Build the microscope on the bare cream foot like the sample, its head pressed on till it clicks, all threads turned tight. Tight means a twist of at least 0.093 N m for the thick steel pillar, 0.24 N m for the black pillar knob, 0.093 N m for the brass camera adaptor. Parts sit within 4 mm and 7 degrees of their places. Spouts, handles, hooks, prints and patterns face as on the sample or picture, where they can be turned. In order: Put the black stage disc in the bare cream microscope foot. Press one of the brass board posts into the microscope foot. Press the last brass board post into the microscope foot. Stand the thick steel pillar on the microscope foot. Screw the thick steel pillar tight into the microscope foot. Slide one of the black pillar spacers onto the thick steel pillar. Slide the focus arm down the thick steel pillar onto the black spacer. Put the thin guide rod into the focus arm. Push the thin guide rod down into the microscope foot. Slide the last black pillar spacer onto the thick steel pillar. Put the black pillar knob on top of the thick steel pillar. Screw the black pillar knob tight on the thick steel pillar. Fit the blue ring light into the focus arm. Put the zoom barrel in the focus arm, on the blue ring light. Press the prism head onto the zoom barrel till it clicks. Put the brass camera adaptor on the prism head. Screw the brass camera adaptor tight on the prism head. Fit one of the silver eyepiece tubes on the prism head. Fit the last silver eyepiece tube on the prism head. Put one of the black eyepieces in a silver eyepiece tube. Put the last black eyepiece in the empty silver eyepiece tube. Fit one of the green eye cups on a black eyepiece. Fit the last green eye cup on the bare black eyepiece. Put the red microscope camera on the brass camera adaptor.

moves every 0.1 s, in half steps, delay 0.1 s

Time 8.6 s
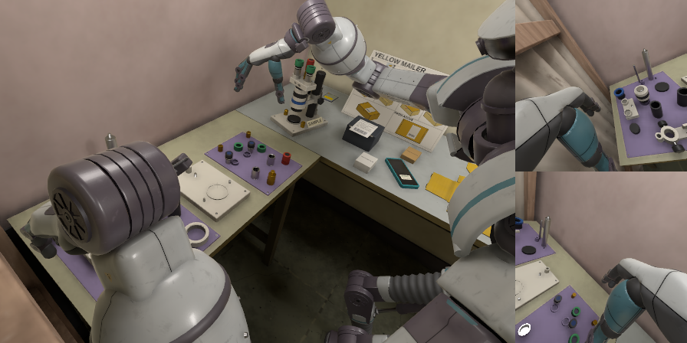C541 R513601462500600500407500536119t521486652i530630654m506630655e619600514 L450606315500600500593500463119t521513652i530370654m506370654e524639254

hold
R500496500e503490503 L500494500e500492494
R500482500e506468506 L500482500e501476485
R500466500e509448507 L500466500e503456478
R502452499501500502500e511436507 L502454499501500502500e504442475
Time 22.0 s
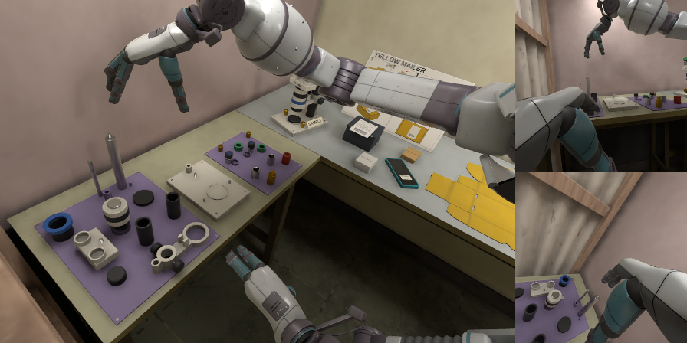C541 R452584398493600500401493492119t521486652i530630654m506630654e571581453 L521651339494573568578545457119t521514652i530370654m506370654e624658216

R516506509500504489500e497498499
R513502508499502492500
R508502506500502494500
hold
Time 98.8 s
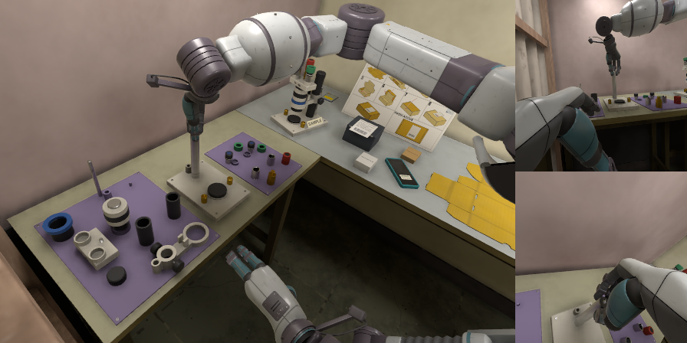C541 R471614419499600499503501600014t519539653i534574654m509574654e565543453 L521651339494573568578545457119t521514652i530370654m506370654e624658216

Rt506517496
R499500503501502497500
hold
hold
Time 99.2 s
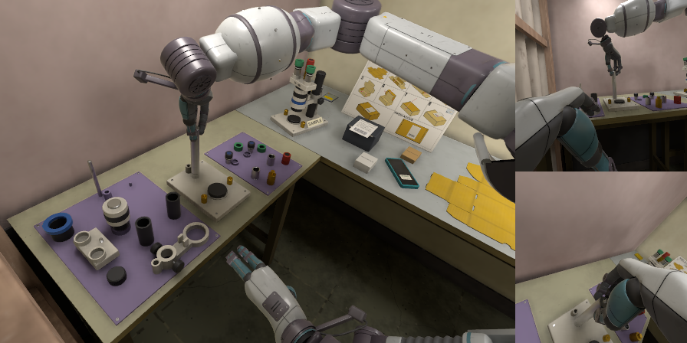C541 R472614419499600500513500599014t520539654i534574654m509574654e563542452 L521651338494573568578545457119t521514652i530370654m506370654e624657216

R498500501497526499500t506520494i498491497m499494498e481472483
R499500503497548499500t507525491i497488496m499492497e462448465
R498500501499538498500t507526491
R498500501499516498500e490482489
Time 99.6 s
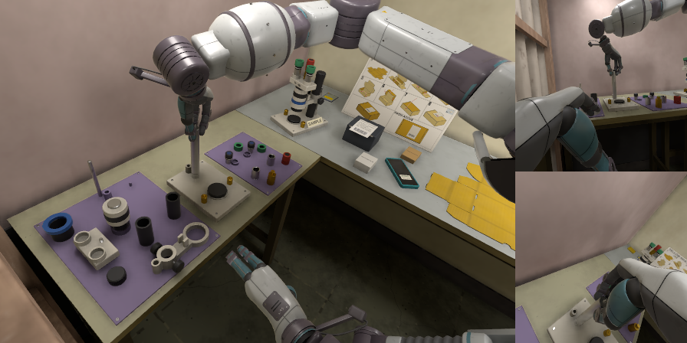C541 R471614419499600500533501594014t520540653i533575655m508574654e559536448 L521651338494573568578546457119t521514652i530370654m506370654e624658216

Ri498487495
hold
Rt505519494i499490497m500494498
R499500503t501507498i499497499m500498499e499492498
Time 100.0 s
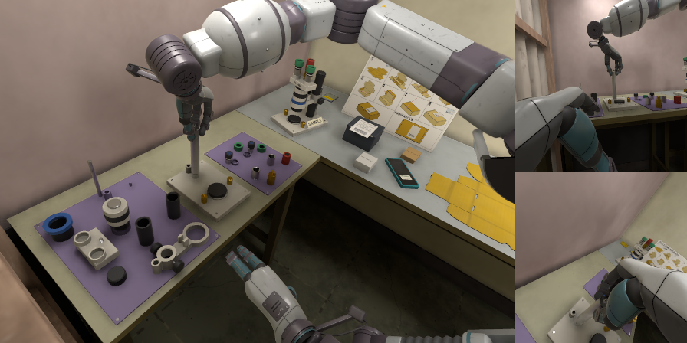C541 R471614419499600500536501593013t521540653i533575654m508574654e558535447 L521651338494573568578545457119t521514652i530370654m506370654e624658216

Rt499500500i499500500m500501500e499484496
R499500503499498498500t500499500i499501500e498478494
R499500503499494498500i500501500m500502500e501476497
R500500500499474498500t501501500i500502500e513478506
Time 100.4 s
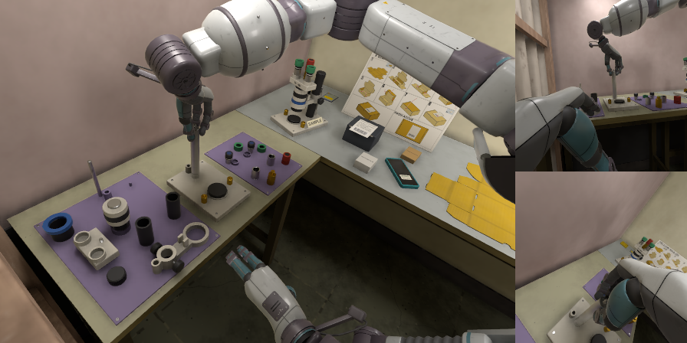C541 R471614419499600500535501594018t519537654i533576655m508575654e558531447 L521651339494573568578545457119t521514652i530370654m506370654e624658216

R500500500500450500500t501499499i500503500m500503500
R503500501500422500500t501496499i500506500m500507500
R503502501500404500500t501495499m501508500
R503500501500396500500t501496500i501503500m501505501
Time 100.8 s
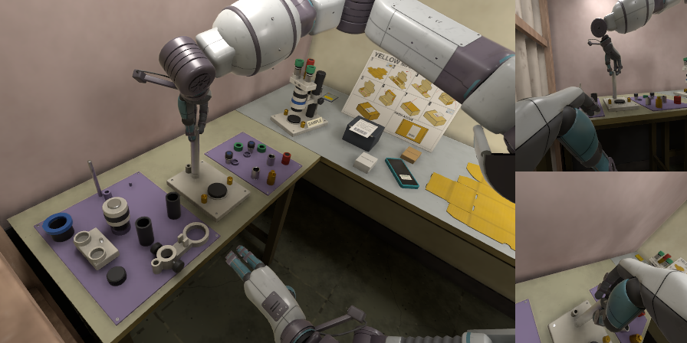C541 R471614419500600500494500600025t521535653i533580655m508580654e568529453 L521651338495573568578545457119t521514652i530370654m506370654e624658216

R503498501501394502500t501499500m501501501
R503500501501394502500t500501500e603506557
R503500501499394503500
R503500501499402503500e589514541
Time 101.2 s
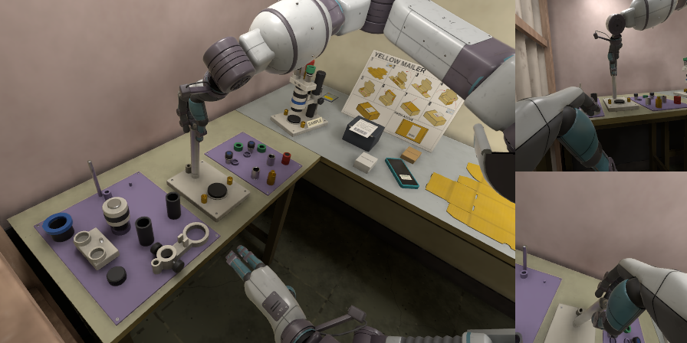C541 R471614419501600500421500561029t521533653i534582655m509583655e587530463 L521651339495573568578545457119t521514652i530370654m506370654e624658216

R503500503499410503500
R501500502498420501500e553506519 Le500500500
R499502503496430501500
R498498501496436501500
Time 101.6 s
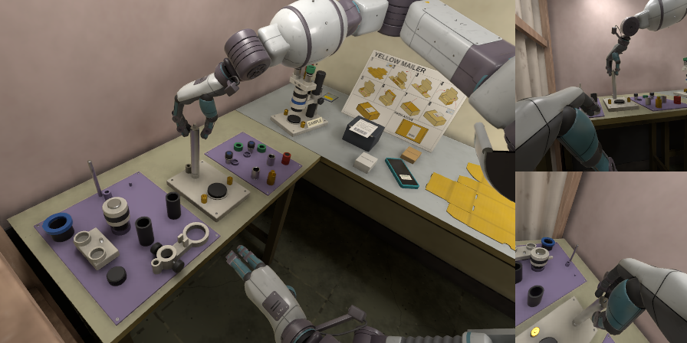C541 R472615419501600501401500512028t521533653i534582655m509582655e598532467 L521651339495573568578545457119t521514652i530370654m506370654e624658216

R501500502498440501500
R498498501498442501500e505510502
R498500501498442501500
R498500501498442501500e495552504
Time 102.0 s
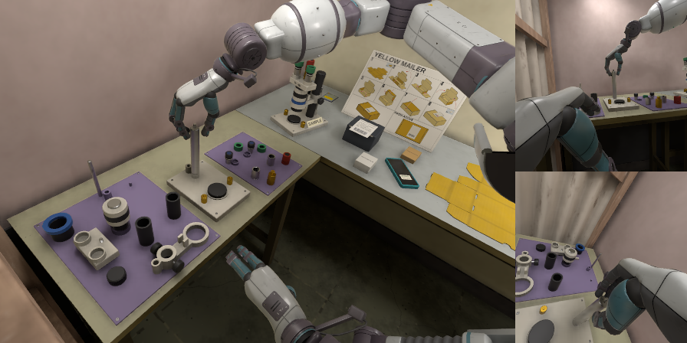C541 R472614419500600500407500464028t521533653i534582655m509582655e599534468 L521651339494573568578545457119t521514652i530370654m506370654e624658216

R498502501499438498500e489584504
R499502503499434498500
R501502502499430498500
R498498501500426500500
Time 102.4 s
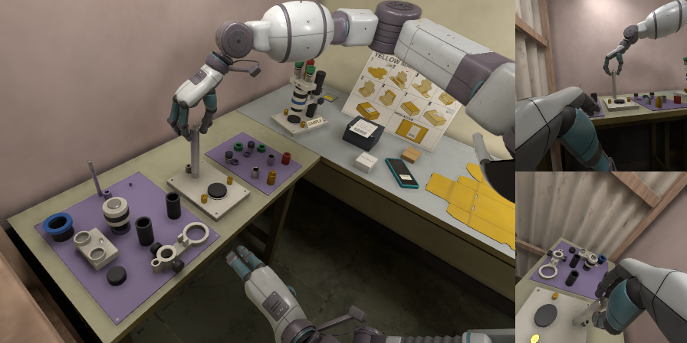C541 R472615419500600500428500430028t521533653i534582655m509582655e595548468 L521651339494573568578545457119t521514652i530370654m506370654e624658216

R499500496499424498500
R499500496499440498500
R499500498499468498500
hold
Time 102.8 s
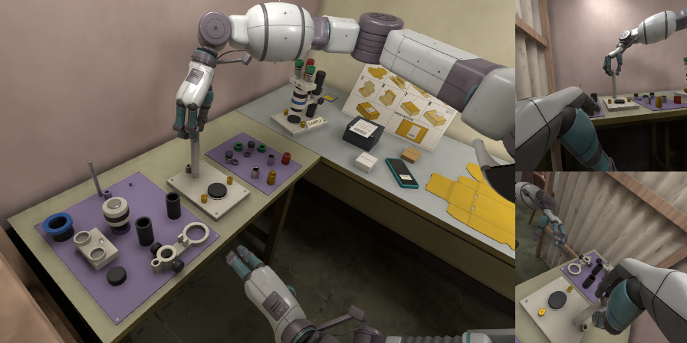C541 R471614419499600500467499405028t521533653i534582655m509582655e586553464 L521651339494573568578545457119t521514652i530370654m506370654e624658216

hold
hold
hold
Rt500501500i500498500m500498500
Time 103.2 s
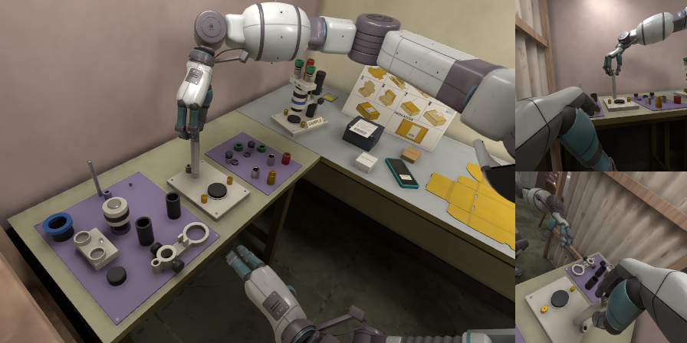C541 R472614419500600500469499405028t521533653i534582655m509582655e585553464 L521651339494573568578545457119t521514652i530370654m506370654e624658216

R500502500500502500500t500504500i500495500m500495500
R500500500i500495500m500495500
R500500500500502500500i500495500m500494500
Rt500503501i500494500m500494500
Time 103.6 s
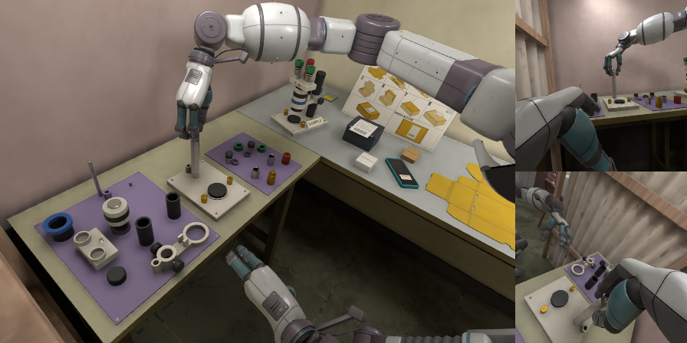C541 R472614419500600500468499405020t521537653i534578655m509578655e585553464 L521651339494573568578545457119t521514652i530370654m506370654e624658216

R500500500500502500500t500503501i499500500m500499500
Rt500504500
R501500502500502500500t500503499i499496499m500496499
Rt501508497i499492498m499492497
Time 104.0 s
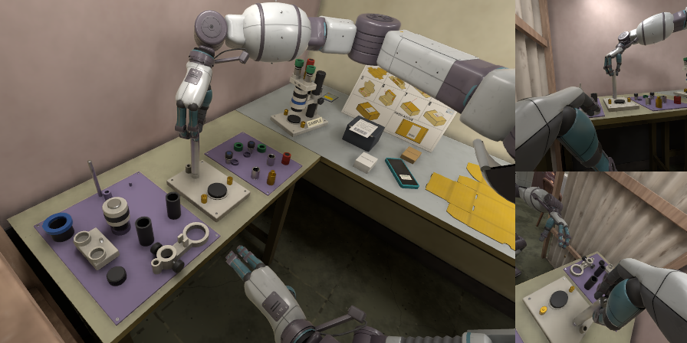C541 R472614419500600500467499406018t521539654i533578655m509577655e586553464 L521651339494573568578545457119t521514652i530370654m506370654e624658216

R500500500500506500500t501511496i499489497m499490496
R501500502500528500500t501513496
R501500504500550500500t502514496e540482518
R501500504498564501500
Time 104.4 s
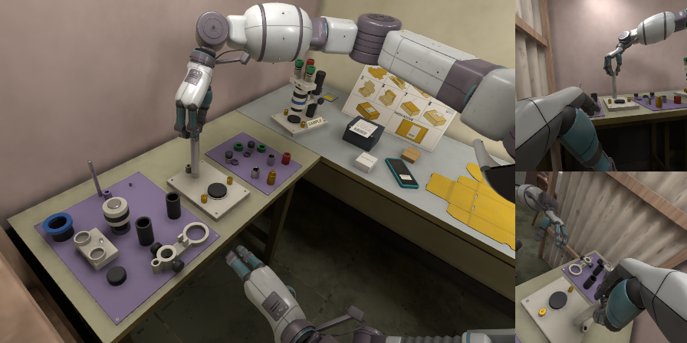C541 R471615419500600500455500411015t521539653i534575655m509574654e590551466 L521651338495573568578545457119t521514652i530370654m506370654e624658216

R501500502498570501500
R501500502498572501500t501514496e546470516
R501498502498570501500
R501498502499566503500
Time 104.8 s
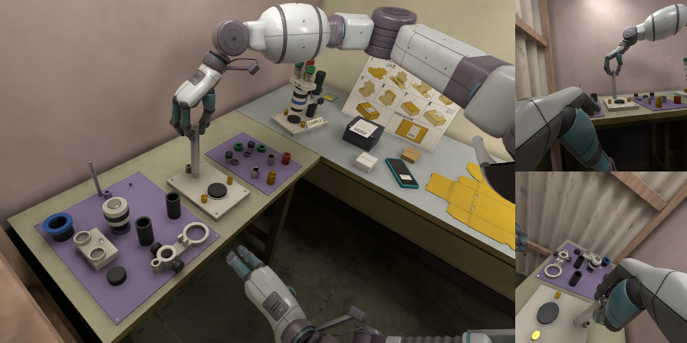C541 R472615419501600499418500443014t521539653i534575655m509574654e599546469 L521651339495573568578545457119t521514652i530370654m506370654e624658216

R501498502501564502500e516468503
R501500502500564500500e509482501
R500500500500566500500e503514501
R501498502500568500500
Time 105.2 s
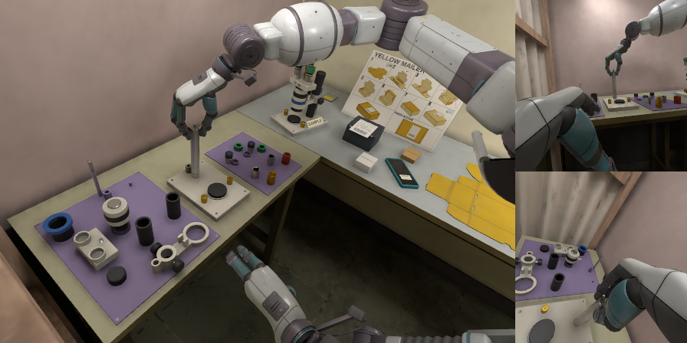C541 R472615419501600499401500487015t521539653i534575655m509574654e601543469 L521651338494573568578546457119t521514652i530370654m506370654e624657216

R501498502500572500500
R498498501500580500500
R498498501500588500500
R498498501502598499500e422498470
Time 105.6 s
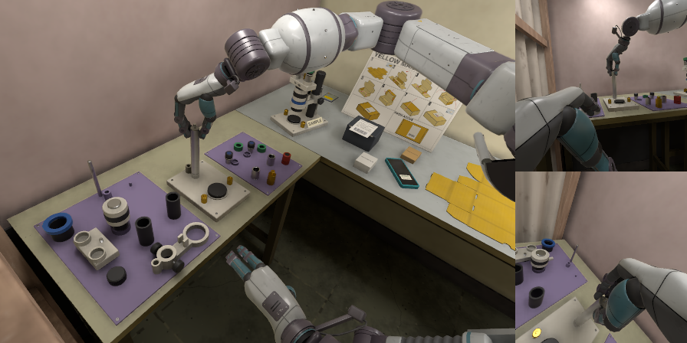C541 R472615419500600498409501540014t521539653i534575655m509574654e594546467 L521651338494573568578545457119t521514652i530370654m506370654e624657216

R498498501501606497500
R498498501501610497500e395498450
R498498501501610497500
R499500498501602497500e406490444
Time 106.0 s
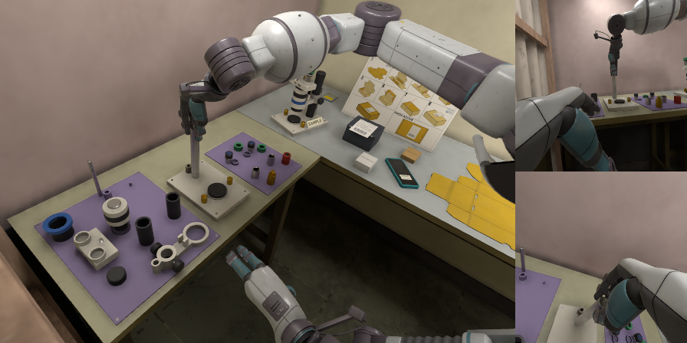C541 R471615419499600498471501596015t521538653i534574654m509573654e574547459 L521651339494573568578545457119t521514652i530370654m506370654e624658216

R499500498501588496500e419452444
R500498500501556496500e445448458
R500498500501524497500t502516496m500495499
hold
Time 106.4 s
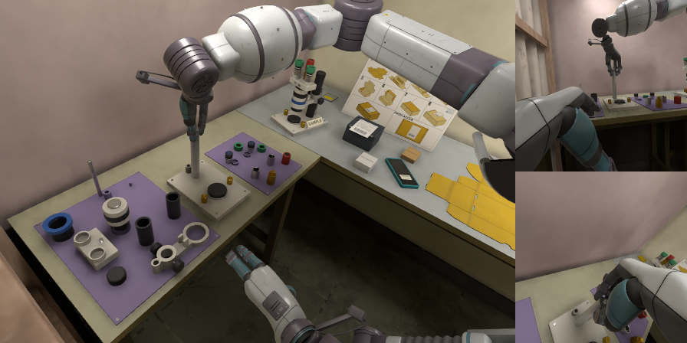C541 R471615419499600500514501599014t520538653i534574654m509573654e563540452 L521651338495573568578545457119t521514652i530370654m506370654e624658216

hold
Rt502513496i499494498m500495498e499488498
Rt501506498i500498499m500498499e499478496
R501500502499498498500t500500499i500501500m500501500e501474497
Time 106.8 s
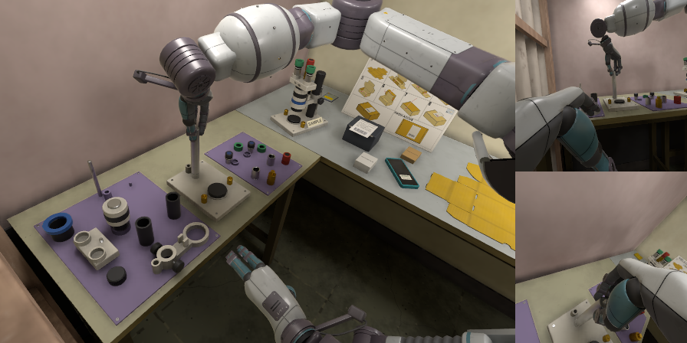C541 R471615419499600500514500599015t520538653i534574654m509573655e563538451 L521651339494573568578545457119t521514652i530370654m506370654e624658216

R501498502499494498500t500499500e501476497
R500498500500474500500i500501500m500501500e516482509
R500500500500448500500t500501500i500501500m500502500
R501500502500422500500t500499500i500503500m500503500
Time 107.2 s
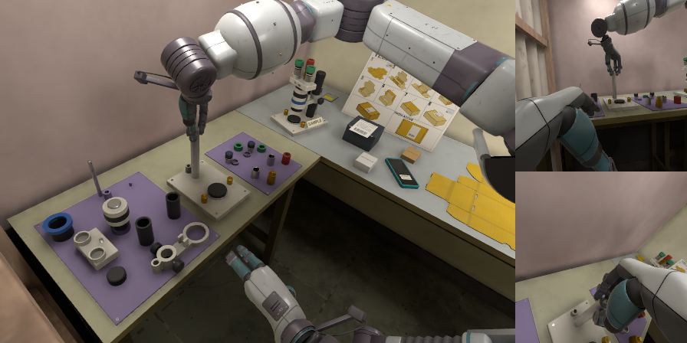C541 R471615419500600500495500600018t520536653i534575655m509575655e566534453 L521651338495573568578545457119t521514652i530370654m506370654e624658216

R501500504501404502500t500495500i500507500m500508500
R503500503499396503500t501495500
R503500501499394503500e601512553
R503500501499398503500t501500500
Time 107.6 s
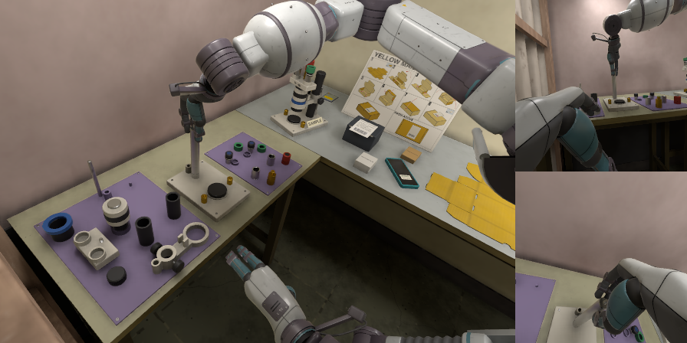C541 R471614419501600500438501578029t521532653i534582654m509582655e584535463 L521651339495573568578545457119t521514652i530370654m506370654e624658216

R503500501499402503500t500502500e585508536
R501500502499412503500
R499498503499424503500t500502500
R501502502498430501500e532502512
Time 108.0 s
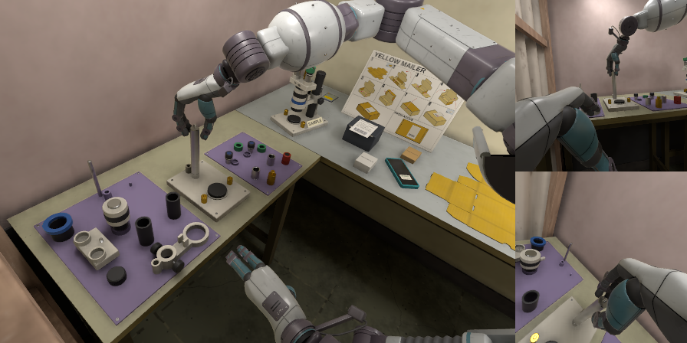C541 R472615419500600501402500522029t521533653i534582655m509583655e598537468 L521651339495573568578545457119t521514652i530370654m506370654e624658216

R500500500496434501500
R499498503496438501500
R499500503498440501500
R498502501498440501500
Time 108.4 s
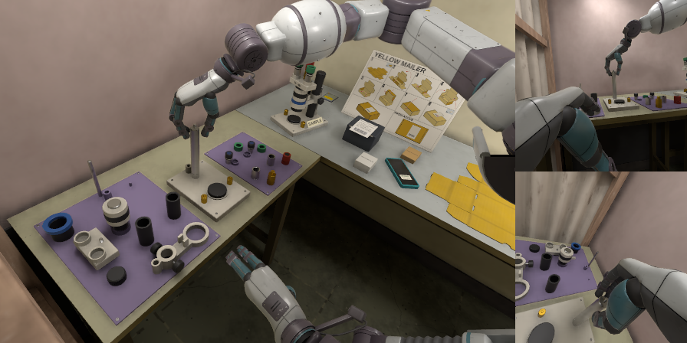C541 R472614419500600500403500476028t521534653i534582655m509583655e601538469 L521651339494573568578545457119t521514652i530370654m506370654e624658216

R497500499498438501500e487556500
R497502499499434498500e475578496
R500502500499432498500
R501502502499426498500
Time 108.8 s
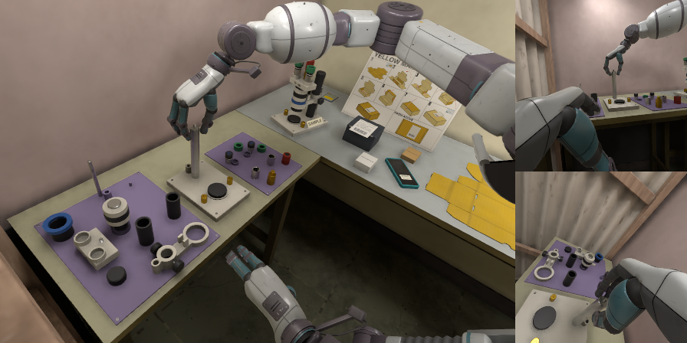C541 R472615419500600500424500435028t521534653i534582655m509583655e596550468 L521651339494573568578545457119t521514652i530370654m506370654e624658216

R498500501500418500500
R499502498499416498500
R499502496499418498500
R499500498501440497500
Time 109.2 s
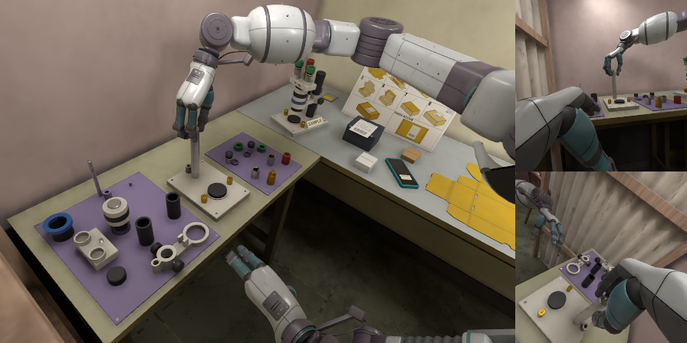C541 R472615420499600499472499404028t521534653i534582655m509583655e583557463 L521651339494573568578545457119t521514652i530370654m506370654e624658216

R499500498501472497500
R500498500
hold
R500500500
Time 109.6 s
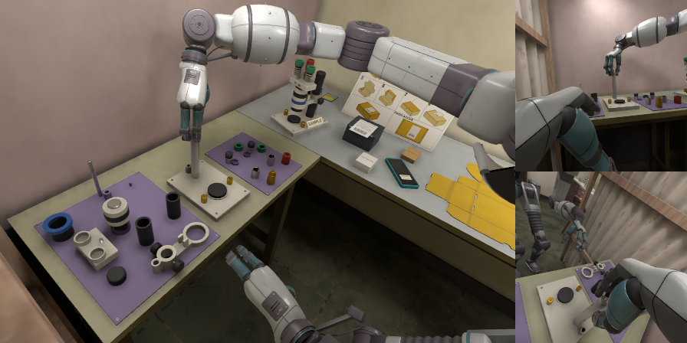C541 R472614419499600499492499400028t521534653i534582655m509583655e579557461 L521651339494573568578545457119t521514652i530370654m506370654e624658216

hold
Rt500502500i500498500m500497500
Rt500505500i500495500m500495500
Rm500495500
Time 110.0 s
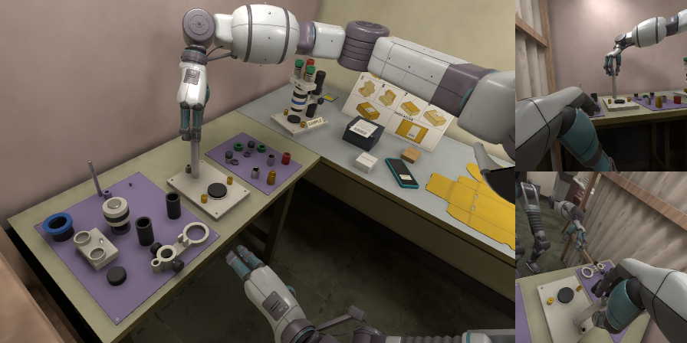C541 R472615419500600499492499400026t521534653i534581655m509581655e579557461 L521651339494573568578545457119t521514652i530370654m506370654e624658216

R500500500500502500500t500504500i500495500m500494500
Rt500504500i500495500m500499500e503492501
R500500500500502500500t500504500i500499500
Rt500502499i499498499m500497498
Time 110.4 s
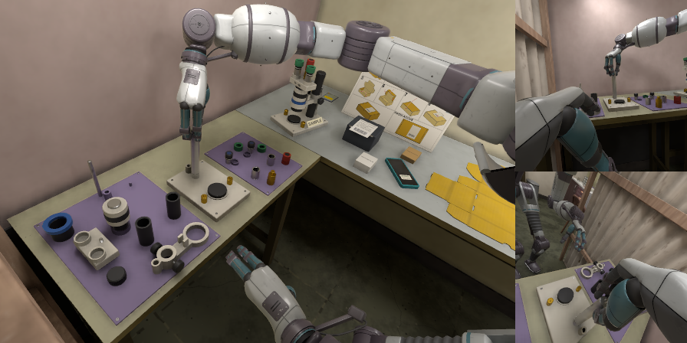C541 R472614419500600499490499400018t522539654i534577655m509578655e579556461 L521651338494573568578545457119t521514652i530370654m506370654e624658216

R501502502500502500500t500507498i499496499m500494498
Rt501509497i499494498m500493497
Rm500494498
R501500502500506500500t501510497i499494498m499493498
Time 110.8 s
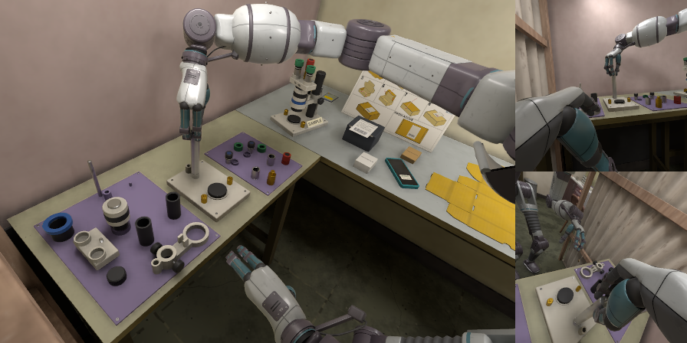C541 R472615419500600499489499401016t521540653i534576655m509577654e579556462 L521651338494573568578545457119t521514652i530370654m506370654e624658216

R501500502500528500500
R501500502500554500500t501509498i499496499m499494498
R501500502498574501500t501510497i499495498e568484531
R501500502498584501500t501512496i498493498m500493497
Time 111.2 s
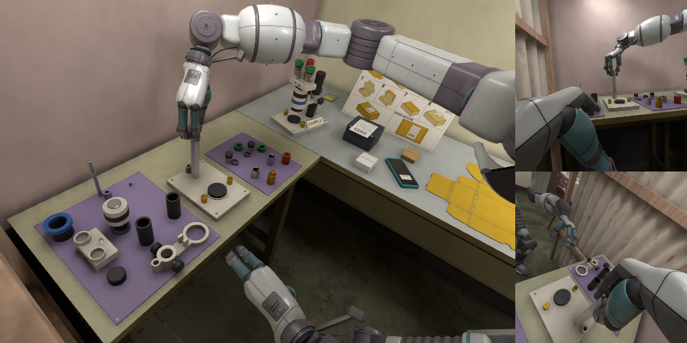C541 R472615419501600500464500407015t522540653i534576654m508576655e588555465 L521651338495573568578545457119t521514652i530370654m506370654e624658216

R501498502498582501500t501513496
R501498502499576503500
R499498503499570503500e543468514
R499498503499568503500
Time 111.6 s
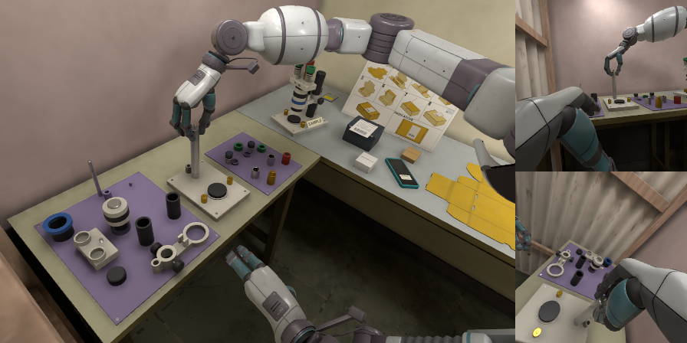C541 R472615419501600500419500441015t522541652i534577655m509576654e599550469 L521651338495573568578545457119t521514652i530370654m506370654e624658216

R498498501499566503500
R498498501501566502500
R499498503500568500500
R499498503500570500500
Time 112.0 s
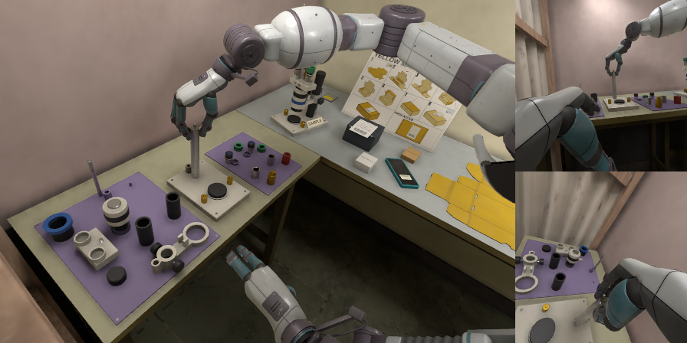C541 R472615419500600499401500485015t522540653i534576655m509575654e601546470 L521651339494573568578545457119t521514652i530370654m506370654e624658216

R499498503500572500500
R499498503500578500500
R499498503500588500500
R497498503502596499500e424496471
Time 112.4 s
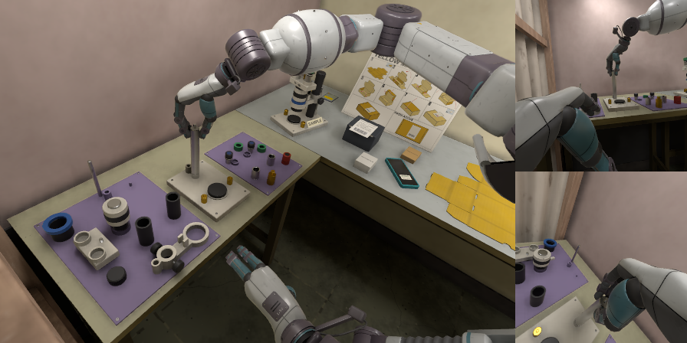C541 R472615419500600498407500538014t519540652i534575654m509575654e595547468 L521651338494573568578545457119t521514652i530370654m506370654e624658216

R497498503501602497500
R498498501501606497500e399498453
R498500501501608497500t508515496i499494498m500498499e399502448
R497498499501602496500e402502443
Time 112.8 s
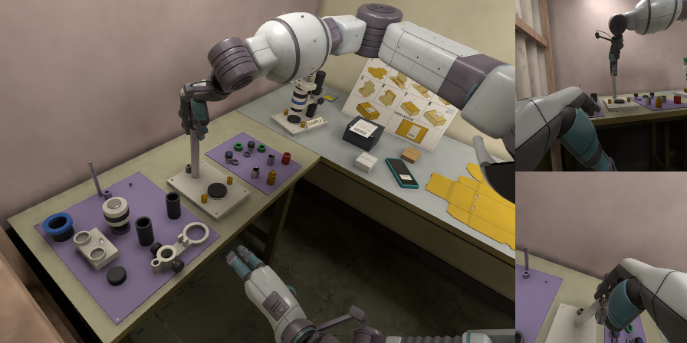C541 R472615420498600498466501594012t514540652i533575654m509571652e576547460 L521651339494573568578545457119t521514652i530370654m506370654e624658216

R497498497501590496500t512514497m500501501e412482444
R495498498501568496500t513514497m500498499e435464455
R495498498501536497500t515513497
Rt516512497i498494498m500498499
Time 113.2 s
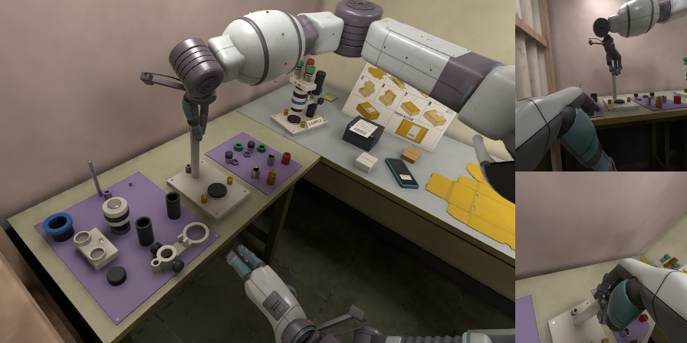C541 R472615419499600499512501599009t512542651i534574654m509570652e564544453 L521651339494573568578545457119t521514652i530370654m506370654e624658216

Rt517512498i498493498
hold
R494498500499512498500t519518495i498490497m500497499e488482489
R494500500499536498500t519521493i498489496m499495498e469458473
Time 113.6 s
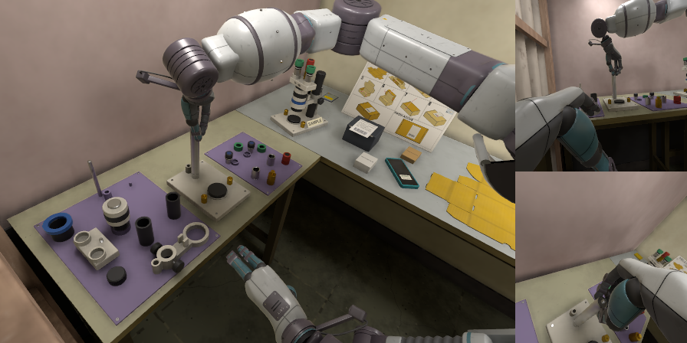C541 R473615419499600500516501599008t512543652i533574654m509569652e563543452 L521651339494573568578546457119t521514652i530370654m506370654e624658216

R494498500499546498500t520521493i498488496e465452468
R492498501499530498500t521521493
R492498501t523520493
Rt512518494i498491496
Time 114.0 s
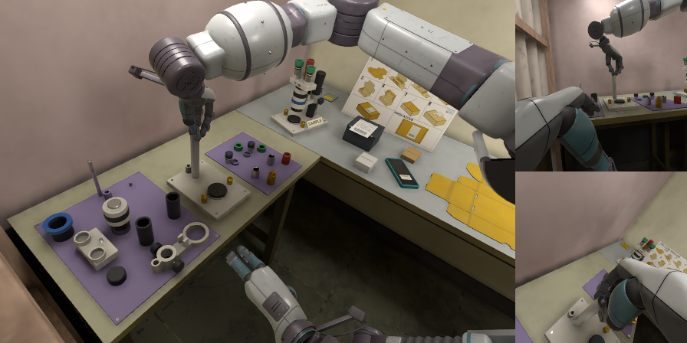C541 R473615419499600500536500593005t511545651i534574654m508566651e559537448 L521651338494573568578546457119t521514652i530370654m506370654e624658216

hold
R494498502t507510497i499495498m500500499e496488495
R499496503t502500500i500499500m500501500e499482496
R501496502497502499500t501499500i500500501e501480497
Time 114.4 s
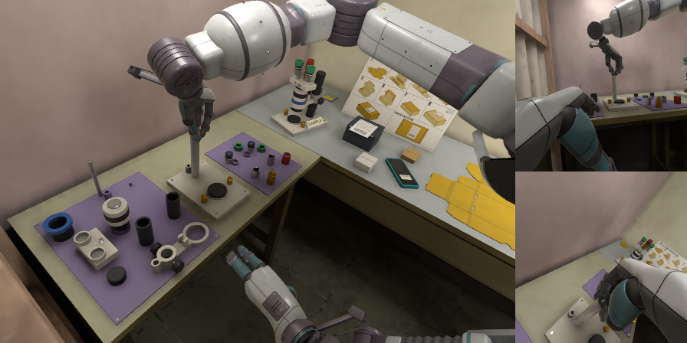C541 R473615419499600500536500593005t509545650i534575654m508566650e559535448 L521651338494573568578545457119t521514652i530370654m506370654e624658216

R500496500497504499500t502499500i500501500e498478494
Rt502499500i500501500m500501500e495474491
Ri500502499m500502500
R499496498t503496500i500505500m500505500e499482496
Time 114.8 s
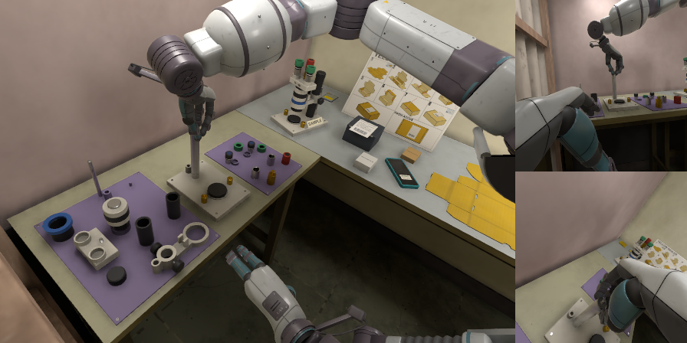C541 R473614419499600500538500593009t509542650i534576654m508567650e558531447 L521651339495573568578545457119t521514652i530370654m506370654e624658216

R500488500t508490502i500508500m500512502e499470492
R498474501t512486503i500509501m501514503e498458488
R501464497499498498500t514488502i500505500m501512503e502448487
R499450498t507495501i500502500m501507502e507446489
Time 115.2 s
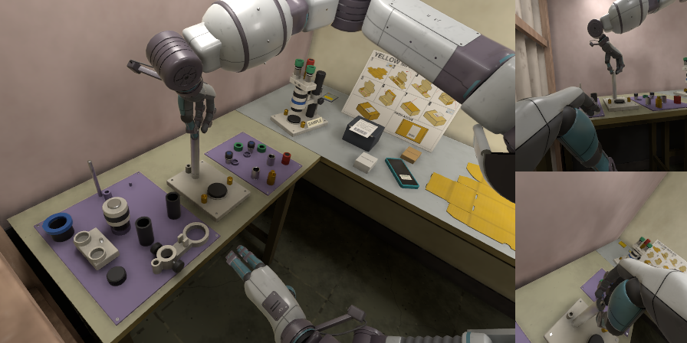C541 R472611419500600500538500593030t518531653i534584654m508580653e558523445 L521651339495573568578545457119t521514652i530370654m506370654e624658216

R502452499500498500500t501500500e508458493
R501462502t498503500
R500474500m500501500
R500488500
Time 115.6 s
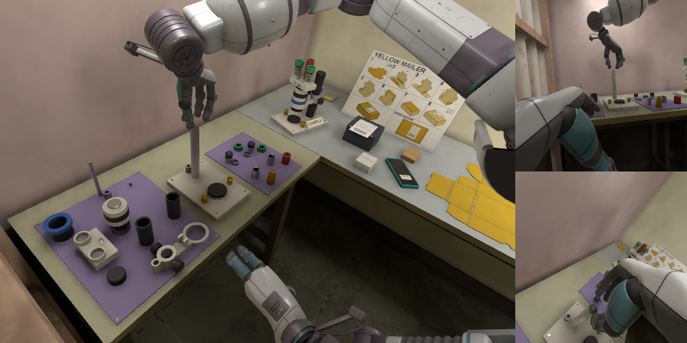C541 R473602419500600500537501593034t522529653i534585654m509585654e560517444 L521651338494573568578545457119t521514652i530370654m506370654e624658216

hold
hold
hold
R498488494499488498500t500496500i500504500m500504500
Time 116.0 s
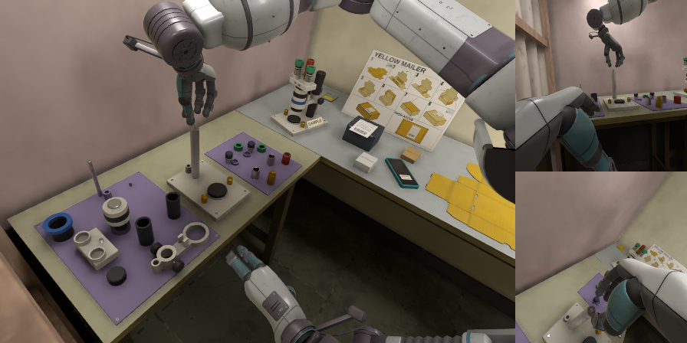C541 R473601419500600500537501593034t522530653i534585654m509585654e560517444 L521651339494573568578545457119t521514652i530370654m506370654e624658216

R495478485498476494500t500493500i500508500m500508500
R490480472498468494500t500492500i500509500m500509500
R486490460499464492500t500494500
R485500457499462492500e488488485
